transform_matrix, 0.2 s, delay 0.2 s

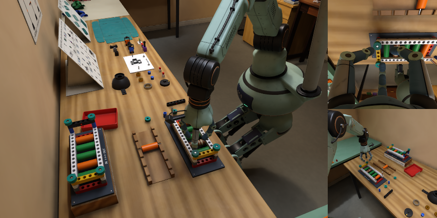R 432 354 123, 0 -1 -100, -44 -90 1, 43, tips 0 -29 146, 26 14 146, -26 15 147. Base. Camera 647 838 683, -17 -75 -64, -97 25 -3
matrix: 0.898 -0.440 -0.002 0.432 -0.440 -0.898 -0.006 0.354 0.001 0.006 -1.000 0.123; gripper: 0.043; thumb: 0.000 -0.029 0.146; index: 0.026 0.014 0.146; middle: -0.026 0.015 0.147
base: 0.000 0.000 0.000

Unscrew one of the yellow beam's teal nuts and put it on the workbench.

matrix: 0.856 -0.517 0.000 0.436 -0.517 -0.856 -0.003 0.369 0.002 0.003 -1.000 0.105
